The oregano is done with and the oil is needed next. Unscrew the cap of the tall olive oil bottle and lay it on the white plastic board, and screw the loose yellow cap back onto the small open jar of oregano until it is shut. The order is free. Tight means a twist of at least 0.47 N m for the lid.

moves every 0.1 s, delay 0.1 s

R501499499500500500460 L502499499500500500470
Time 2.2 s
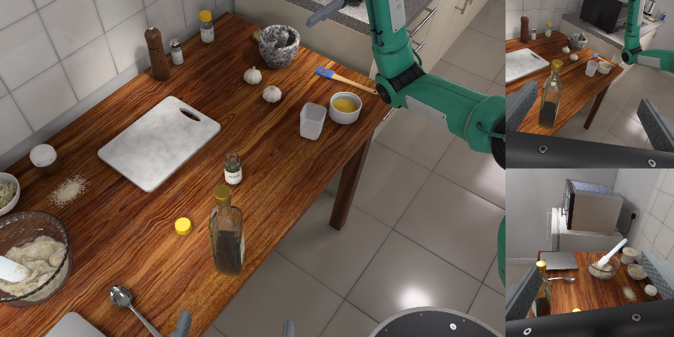C552 R508606424423517439437467570110e586682454 L488628294516524596598489486110e540677209

R496508495503500498460 L504505506499499500500
R487522488507499495460 L508514516498498501500
R480534483511499492476 L512522526497496501500
R476541481513499491500 L515526531496495501500
R475543480514499490500 L516528533495495501500
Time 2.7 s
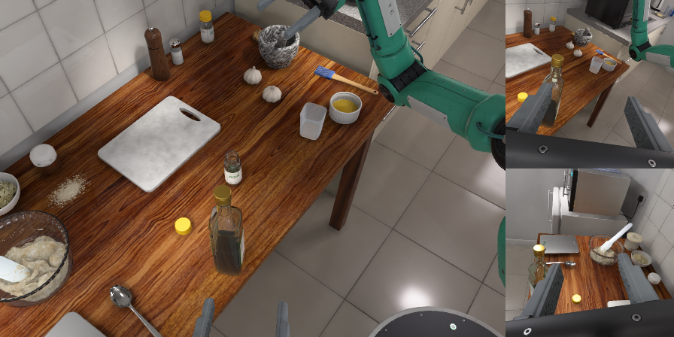C552 R500620418426534442433464565060e588680456 L492636304511529595599490492080e542682211

R475544479514498490500 L516529533495495501500
R475544479514498490500 L515528532495495501500
R475543480514498489500e497473510 L515529533495495501500
R475543480514498489500e491470508 L516529533495495501500
R476543481513498490500e484474503 L516529533496495501500
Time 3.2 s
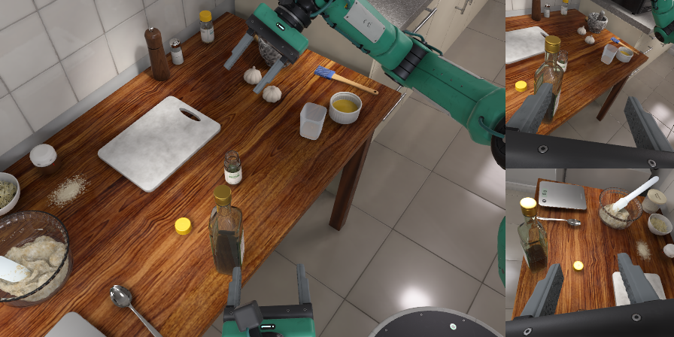C552 R485644408438561451423464552060e587668460 L500652323502538593600491502080e544689214

R476543482513497490500e473490494 L516527533496495501500
R476542482513497489500e461506483 L515528533495495501500e502512517
R475542481513497489500 L515528532495495501500
R475542480513497489500 L515529532496495501500
R476542480512496489500 L516529533496495501500
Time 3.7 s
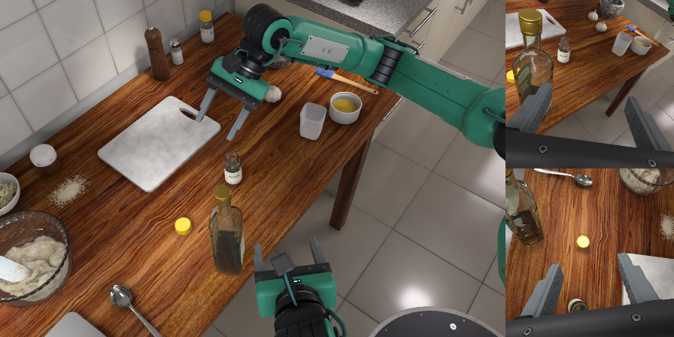C552 R471668398456583465413470539060e568669452 L508668341493545589599494511080e546695223

R477540480512496489500 L516528533495495501500
R477541481512496489500 L516528533495495501500
R476542481512496489500 L514529532496494501500
R477543482512496489500 L512530531496494501500
R479543483512496488500 L511531531495495501500
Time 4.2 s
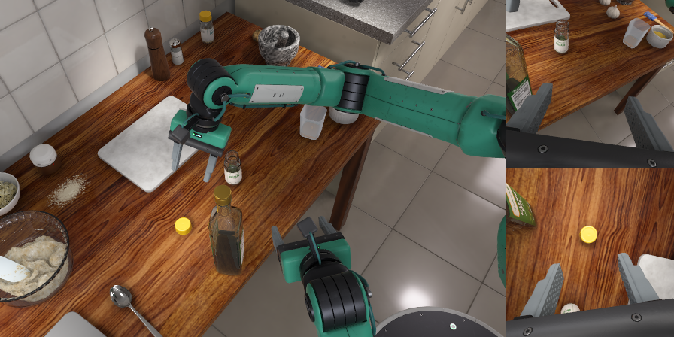C552 R458692389478596482405483526060e548673436 L516684359483552584598497522080e548700235

R483545485512496488500 L509534530495495501500
R486547488511496488500e474508463 L505535528496495501500
R491544492509496490500 L502532524497496501500
R496538496507497493500 L499526518498498501500
R500525499504499496500 L499518511
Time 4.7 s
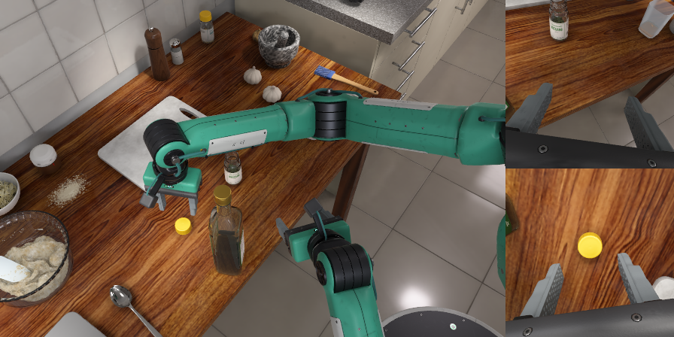C552 R451716384499600499402499517060e537676420 L517702373477557579596500529080e552706247

R502511499
hold
hold
L501499499
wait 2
R502497499 L502498499
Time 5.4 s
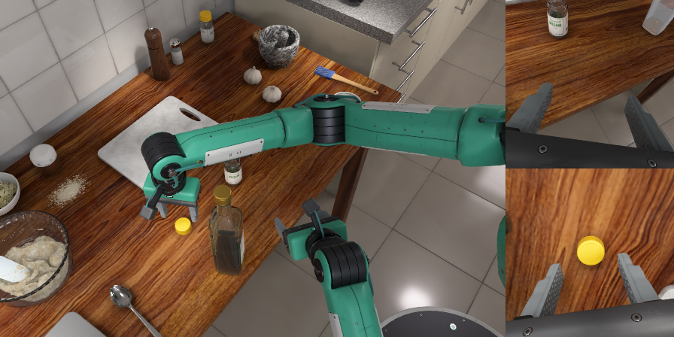C552 R451719384500600500402500517060e536677420 L517704374476557578596500529080e552706247

hold
L502498499500499500500
hold
hold
R501509500
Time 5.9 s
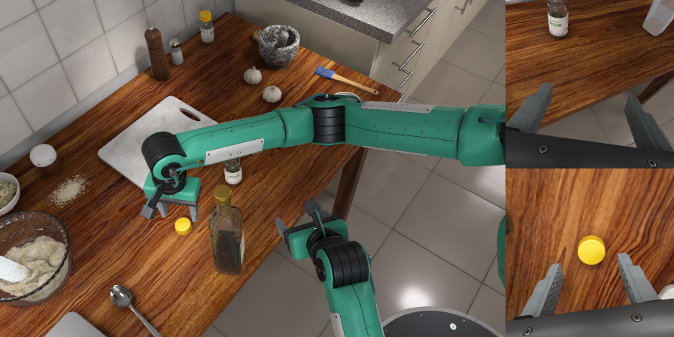C552 R452718384500600500402500517060e537677420 L518703374476557578596500530080e552706248

R501520500
R501526500
R501524500
R501520500
R501514500
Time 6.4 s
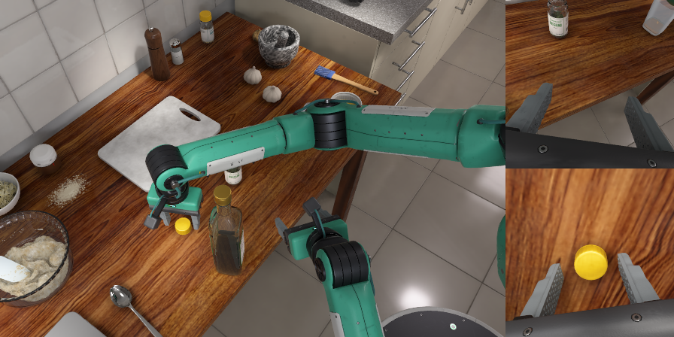C552 R452730384500600500402501517060e538681419 L518703374476557578596500529080e552706248

R501507499 L501499499
hold
hold
R501499500500500500460
R501499500500500500460
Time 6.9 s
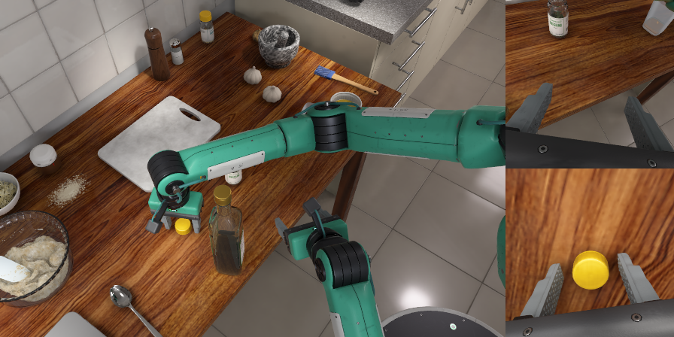C552 R452733384500600500402500517059e538682419 L518703374476557578596500529080e552706248

R501498499500500500460
R502498499501500500462
R501496499
R501485500500498501500
R501473500500496501500
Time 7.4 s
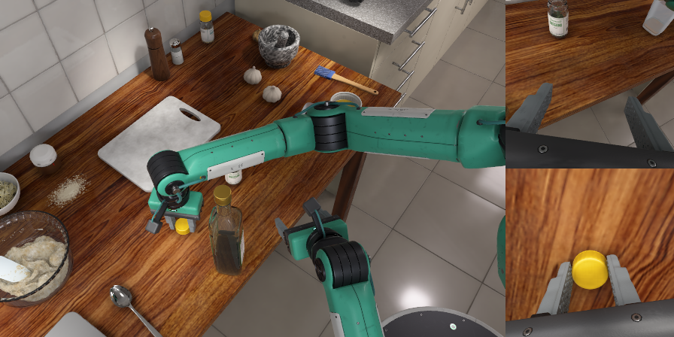C552 R452731384500600500401500516037e538681419 L517703374476557578596500529080e552706248

R501463500500490500500
R502458498500485499500e493485500
R502456499500482500500e493485500
R502457501500481500500
R505458506500482500500
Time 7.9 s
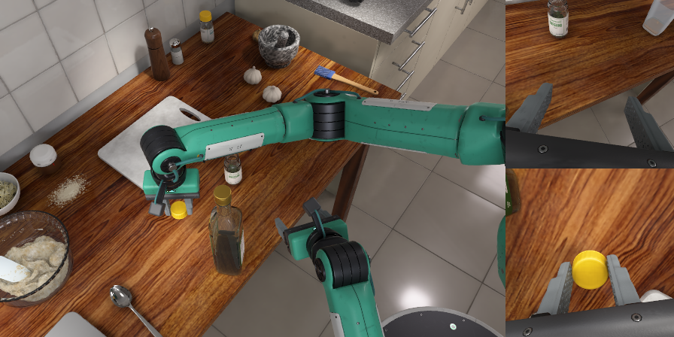C552 R452709384500600500401500489037e536673421 L517703374476557578596500529080e552706248

R510462511500482500500e500474516
R515470521500482500500e508477524
R520480529500482500500e516481529
R523490533500481500500e522484532
R524496534500481500500e523488530
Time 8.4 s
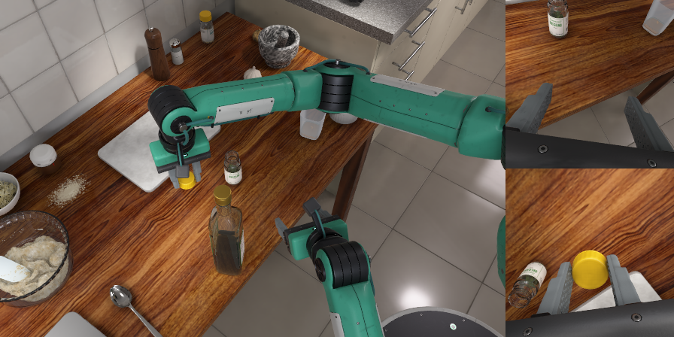C552 R460696396499600500410500457037e543662435 L517703374476557578596500529080e552706248

R524500534500482499500
R523501534500482499500
R523501534500482500500
R524500534500482500500
R523500532500483500500
